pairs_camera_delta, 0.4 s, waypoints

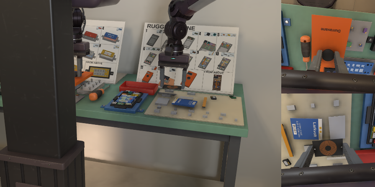R 122 -35 1265, -3 95 31, -97 -10 23, 70. L -253 -79 1270, -2 95 32, -97 -10 22, 28. Base. Camera 1283, 2 -95 -31

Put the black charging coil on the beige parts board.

R: position x=+57 y=+14 z=+17 rotation rx=+0.0 ry=+0.1 rz=-0.1 grip=-10 | L: position x=+0 y=+0 z=+0 grip=-28 | base forward=+0 left=+0 turn_left=+0.0
